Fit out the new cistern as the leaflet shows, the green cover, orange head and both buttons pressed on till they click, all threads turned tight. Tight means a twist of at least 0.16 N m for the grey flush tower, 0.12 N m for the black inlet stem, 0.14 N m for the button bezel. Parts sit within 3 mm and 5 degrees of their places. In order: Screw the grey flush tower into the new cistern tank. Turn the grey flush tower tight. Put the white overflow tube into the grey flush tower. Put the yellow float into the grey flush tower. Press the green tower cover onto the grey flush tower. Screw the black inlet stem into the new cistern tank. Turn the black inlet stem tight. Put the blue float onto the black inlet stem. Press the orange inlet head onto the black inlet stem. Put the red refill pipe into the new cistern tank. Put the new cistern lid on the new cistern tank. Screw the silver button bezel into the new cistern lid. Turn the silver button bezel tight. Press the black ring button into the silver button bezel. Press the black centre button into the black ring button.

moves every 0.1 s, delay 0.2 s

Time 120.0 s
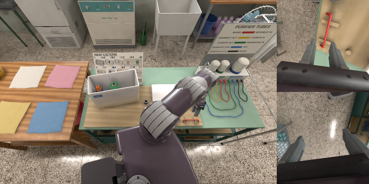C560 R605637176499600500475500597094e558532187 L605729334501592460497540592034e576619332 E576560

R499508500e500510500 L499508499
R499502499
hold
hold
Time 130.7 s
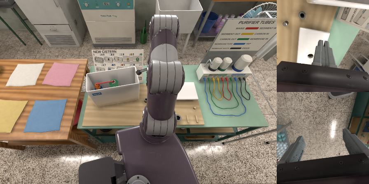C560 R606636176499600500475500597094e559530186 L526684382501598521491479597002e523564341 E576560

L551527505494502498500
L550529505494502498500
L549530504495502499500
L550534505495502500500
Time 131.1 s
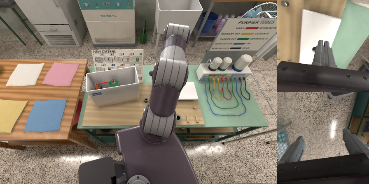C560 R606636176499600500475500597094e559529187 L544694385503599513493487599002e533573346 E576560

L552538505494502501500
L550542504494502501500
L544543504495502500500
L531538502497501500500
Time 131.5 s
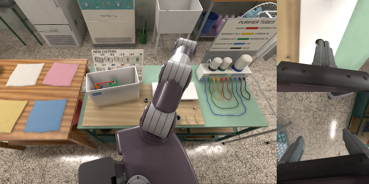C560 R606636176499600500475500597094e558529186 L567712388501600502495498600002e550597350 E576560

L517531500
L506519500501501499500
L501508499
hold
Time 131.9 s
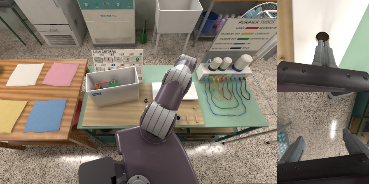C560 R605636176499600500475500597094e558529186 L575725389500600499496501600002e554612349 E576560

L500499499
hold
hold
hold
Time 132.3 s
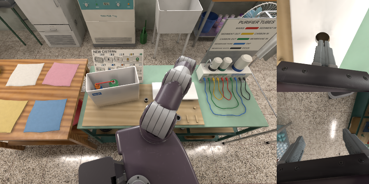C560 R606636176499600500475500597094e559529187 L576726389501600500497500600002e555615349 E576560

L498499500
hold
hold
hold
L498506498500500501500
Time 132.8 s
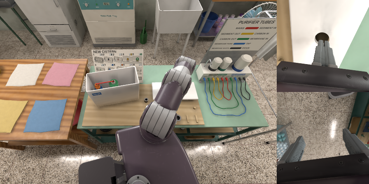C560 R606636176499600500475500597094e559529186 L575726389501600500497500600002e554615349 E576560

L497514497
L497518497500501501500
L498519497
L499518498
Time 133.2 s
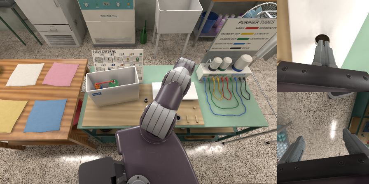C560 R606636176499600500475500597094e558529186 L575730389500600500497500600002e554620349 E576560

L499514499501500499515
L499507499
hold
hold
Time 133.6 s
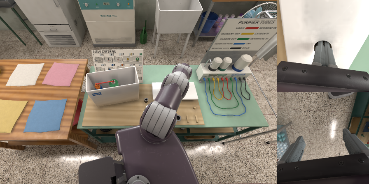C560 R606636176499600500475500597094e558529186 L574737388499600499498500600017e554628347 E576560

L500499499500500500523
L500498499
L500496499
hold
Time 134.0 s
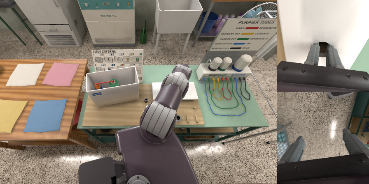C560 R606636176499600500475500597094e559529187 L575737388500600500498500600021e554628348 E576560

hold
hold
hold
hold
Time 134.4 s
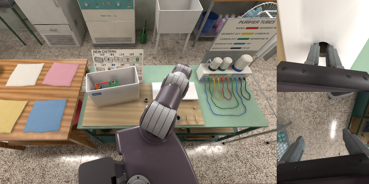C560 R606636176499600500475500597094e558529186 L575737388500600500498500600021e554627347 E576560

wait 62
L499485499
L498472499
L495453502501499500500
L490442500
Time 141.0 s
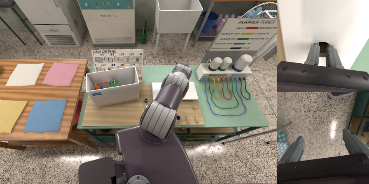C560 R605636176499600500475500597094e558529185 L574736387499600499498501600021e554622347 E576560

L485437500500498500500
L482438499499497500500
L480439501500497501500
L478440501500498501500
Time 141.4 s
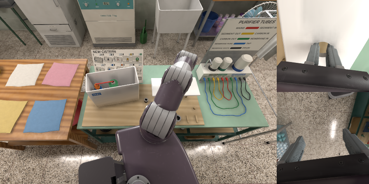C560 R605636176499600500475500597094e558529186 L570715387500600500496500600021e551598349 E576560

L475440500500498501500
L472442499500497500500
L468445498500497500500
L464448498500497500500
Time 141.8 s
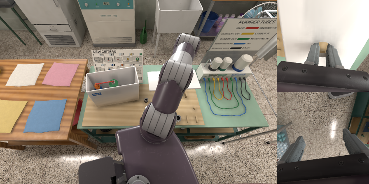C560 R605636176499600500475500597094e558529185 L560693387500600500493500600021e543577346 E576560

L459452497
L455457497500498501500
L451463496500497501500
L448470495
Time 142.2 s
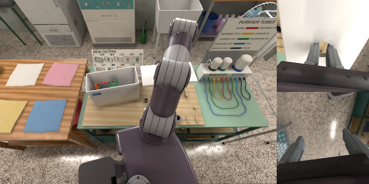C560 R605636176499600500475500597094e558529186 L545675387501600500490500599021e532562341 E576560

L445475493500498501500
L443479493500498501500
L443482494500497501500
L442484494500497501500
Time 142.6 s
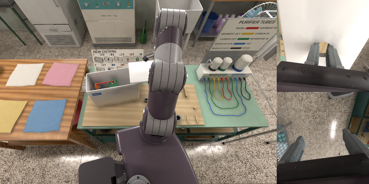C560 R606636176499600500475500597094e559529186 L524666384500600500487500599021e520555337 E576560

L442486494
L442488493500498501500
L443489493501497501500
L442490493
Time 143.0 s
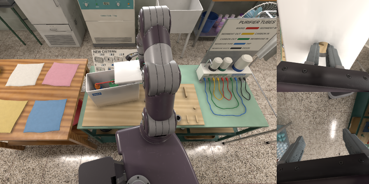C560 R606636176499600500475500597094e559529186 L500663382501600500485501599021e507554335 E576560

L442493493500497502500
L442495493
L442497493501498502500
L443499493501498501500
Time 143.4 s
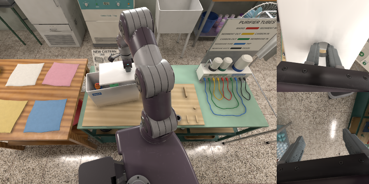C560 R606636176499600500475500597094e559529186 L480663379501600500482501598021e498555334 E576560

L447504493
L453509494501498502500
L469512496
L484511498501498502500
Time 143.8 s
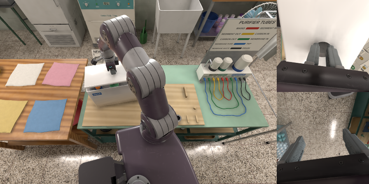C560 R606636176499600500475500597094e560529186 L454667376502600499481501598021e482564334 E576560

L495503499
L500496499
L501491499
L501491498500500501500
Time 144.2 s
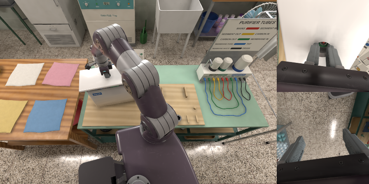C560 R606636176499600500475500597094e560529185 L448674375501600500479500598021e479568334 E576560

hold
hold
hold
L501493499
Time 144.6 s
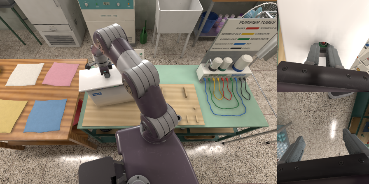C560 R606636176499600500475500597094e560529186 L448673376500600500479500598021e479568335 E576560

hold
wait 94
L503493499501500500500
L506495501
L509497502502500500500
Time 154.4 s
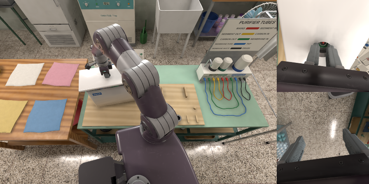C560 R606636176499600500475500597094e560529186 L448673376500600500478500598021e479568334 E576560

L510498503503501501500
L510497503
L510496503502500500500
L509496502502500500500
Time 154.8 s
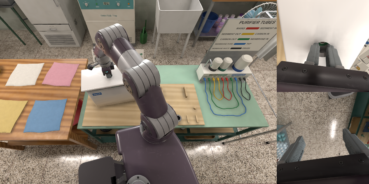C560 R606636176499600500475500597094e560529186 L451675378499600503479497598021e481568335 E576560

L506496501502500500500
L503497500502500500500
L502499499502500500500
L501499498
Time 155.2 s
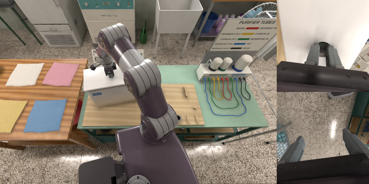C560 R606636176499600500475500597094e560529186 L453677379499600506479494598021e482568336 E576560

L501496497
L502494494
L503493492
L502494493498500500500
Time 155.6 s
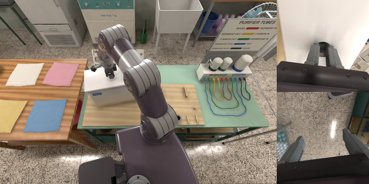C560 R606636176499600500475500597094e560529185 L454679378499600507479493598021e481569336 E576560

L502495496496500499500
L501496497495500499500
L501496498496500499500
L501495499
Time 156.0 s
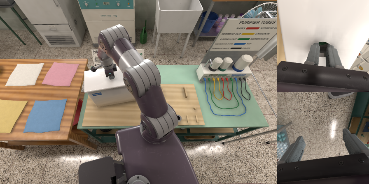C560 R606636176499600500475500597094e560529185 L454680378500600503480497598021e481570336 E576560

L502495500499500500500
L501496500
L501497500
L501496499
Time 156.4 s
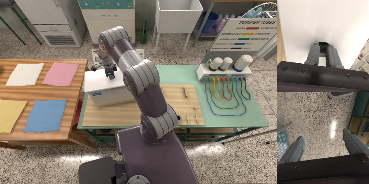C560 R606636176499600500475500597094e560529186 L454681378500600500480500598021e481572338 E576560

L502496499
hold
hold
hold
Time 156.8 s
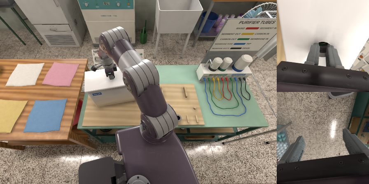C560 R606636176499600500475500597094e560529186 L453681379500600500480500598021e481573339 E576560

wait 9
L502497499501500500490
hold
L502498498
hold
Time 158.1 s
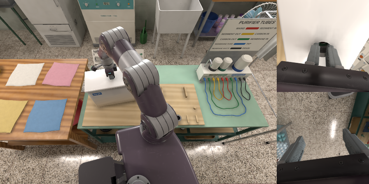C560 R606636176499600500475500597094e560529186 L453681379499600500480500598011e481572339 E576560

L500498499
L500490499
L502480498
L507473495500498500500
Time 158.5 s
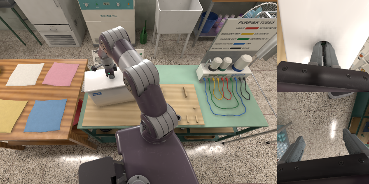C560 R606636177499600500475500597094e559529187 L453680379500600500480499598011e481572339 E576560

L515470491500495499506
L528477484500490499500
L541486477499486500514
L551494472499482500500
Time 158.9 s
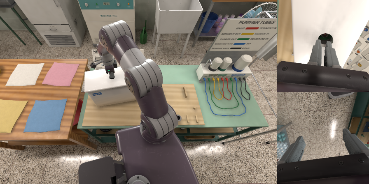C560 R606636176499600500475500597094e559529186 L456671377500600501476499597017e484564335 E576560

L557499469499480499514
L559504468499479499500
L559509468499480499512
L558513470499480499500
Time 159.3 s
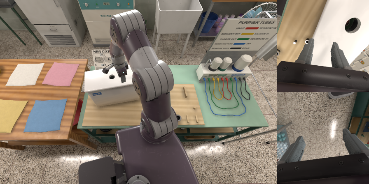C560 R606636177499600500475500597094e559529187 L479668366499600501450499587045e498552329 E576560

L557517472500481499512
L556521473500481499500
L556524474499481499509
L556527476499482499500
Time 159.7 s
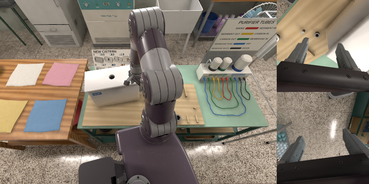C560 R606636177499600500475500597094e559529187 L503674355499600501428499569069e511552329 E576560

L555529478500483499500
L555531479500483499500
L554532479500482499500
L554532482500483499500
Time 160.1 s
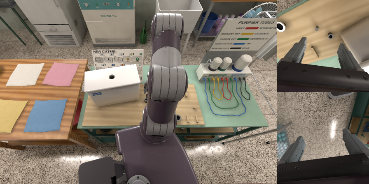C560 R606636177499600500475500597094e559529187 L527686345500600501412500548078e529561336 E576560

L553531482500484499500
L553533482500484499500
L552535483500484498500
L551538484500484498500
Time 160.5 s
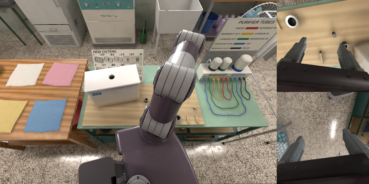C560 R606636177499600500475500597094e559529187 L546699338499600501404499527078e544572332 E576560

L547539485500485498500
L541540487500488498500
L532538490500491498500
L519531494500494498500
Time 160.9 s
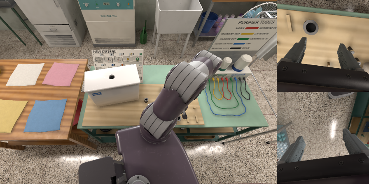C560 R606637177499600500475500597094e558529187 L568717331499600501400499502078e565593324 E576560

L509522498
L503511500
hold
hold
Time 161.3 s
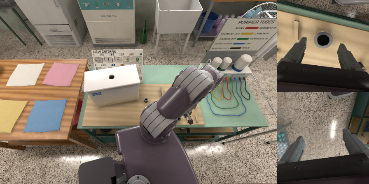C560 R605637176499600500475500597094e558529187 L575729329500600501400500495078e569603322 E576560

hold
L499507500499500500490
L498514500
L498516500
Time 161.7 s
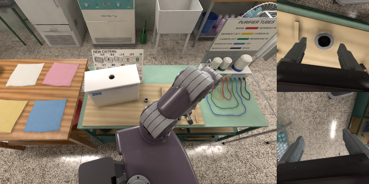C560 R606637177499600500475500597094e559530187 L576730329500600501400501495078e569603322 E576560

L498513501500499500500
L499508500
L499503499500500500500
hold
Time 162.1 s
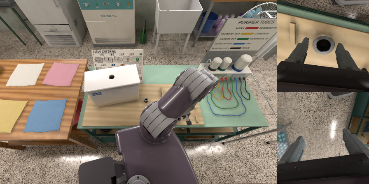C560 R606637177499600500475500597094e558530187 L575736329500600500400500495068e568609323 E576560

L499498500
L499498500500500500460
L499499500500500500460
L499500500500500500460
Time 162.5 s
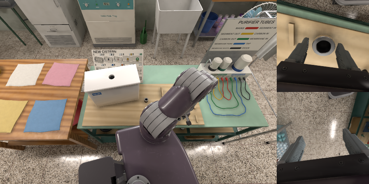C560 R606637177499600500475500597094e558530187 L575737329500600500400500495068e569610323 E576560

L500500500500500500490
L500500500500500500490
L499500500500500500490
hold
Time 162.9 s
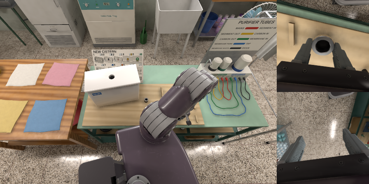C560 R606637177499600500475500597094e559530187 L575737329500600499400500495052e569610324 E576560

hold
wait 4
L499489499
L497477500501498500500
L490467503501493500500
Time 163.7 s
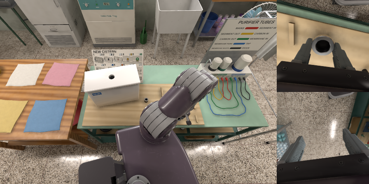C560 R606637177499600500475500597094e558530187 L575735329500600499400500495052e569608323 E576560

L482464504500487500500
L477465506499483500500
L475471507499481501500
L475475507500481501500
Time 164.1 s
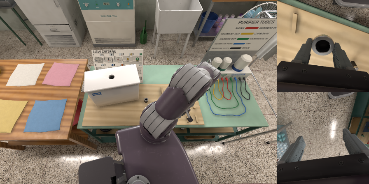C560 R605637177499600500475500597094e558529187 L571723331501600500402501482052e564598324 E576560

L476476507500481501500
L475477508500481501500
L475478508500481501500
L474478507500481500500
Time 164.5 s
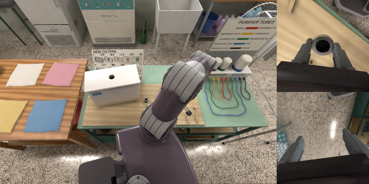C560 R606637177499600500475500597094e559530187 L559711334500600500412500453052e554584327 E576560

L475479507500480500500
L475480507500481501500
L475480508500481501500
L475481508500481501500
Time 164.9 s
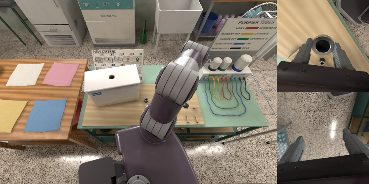C560 R606636177499600500475500597094e559529187 L549702338501600500429500430052e545575329 E576560

L476482507500481501500
L476481507500480501500
L475482508500481501500
L475483508500481500500
